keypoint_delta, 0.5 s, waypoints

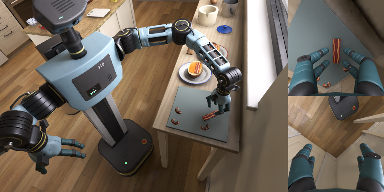R -345 520 169, 0 100 0, 94 0 35, 112, tips 19 -66 131, 19 66 131, -19 66 131, -19 -66 131. L 280 713 453, 0 100 0, 37 0 -93, 35, tips 19 26 131, 19 -25 131, -19 -25 131, -19 25 131. Base. Camera 788, -10 78 62, 99 12 0

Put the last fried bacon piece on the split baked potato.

R500500500t500500500i500500500m500500500r500500500 L502547500498500504502501496t500500500i500500500m500500500r500500500 B500500500
